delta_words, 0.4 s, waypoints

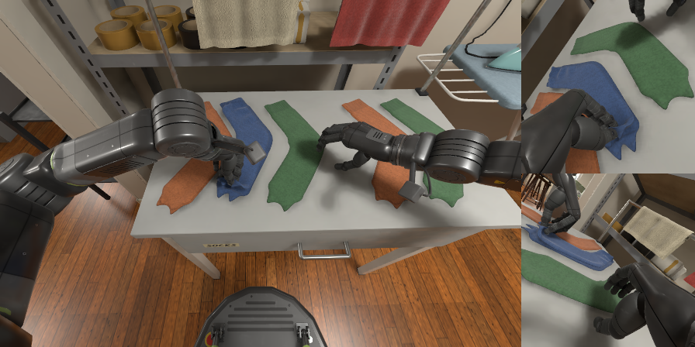R 171 388 320, -35 89 29, -68 -45 58, 47, tips 15 16 125, 21 78 125, 4 78 125, -12 78 122, -28 80 110. L -67 399 265, -7 98 -18, -37 -19 -91, 0, tips 16 -40 125, 22 -52 126, 5 -50 125, -13 -47 122, -28 -49 109. Base. Head 0 46. Camera 1252, 0 82 57, 100 0 0

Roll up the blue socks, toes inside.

R right 0t500500500i500501500m500500500r500499500l500500500 L right 3 up 8 away 8 tipnear 11 tipleft 5 open 1t504463480i496523489m500510495r500499500l500500500 B500500500
